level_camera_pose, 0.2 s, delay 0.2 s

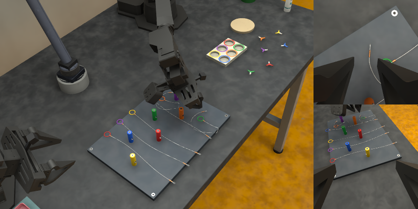R -247 626 465, 65 58 49, 57 6 -82, 66. L 65 779 740, 36 93 9, 23 1 -97, 26. Camera 819, -5 72 69, 100 7 0
R438657366565558549557506418066 L516695435536593509523501403026

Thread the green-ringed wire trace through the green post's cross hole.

L516699435528596508522502402013
